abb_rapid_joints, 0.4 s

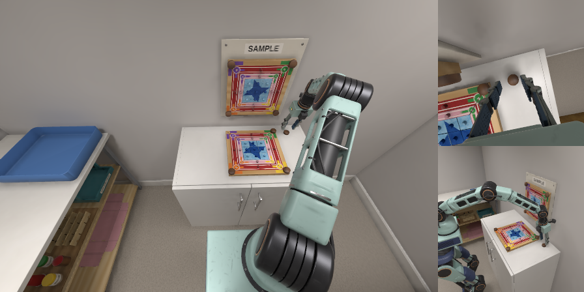R joints 30 63 7 58 0 49 -29, 670 -291 861, 20 1 -98, 2 -100 -1, 52. Torso joints 378. Base. Camera -3 133 1509, 63 -1 -77, -2 -100 0
MoveAbsJ [29.9,62.9,6.6,58.3,0.0,48.9,-28.6], vmax, fine, tool0;
g_MoveTo 51.9;
Set_torso [377.8];
Set_base [0.0,0.0,0.0];

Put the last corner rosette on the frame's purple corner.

MoveAbsJ [29.9,63.5,6.2,57.3,0.0,49.1,-28.0], vmax, fine, tool0;
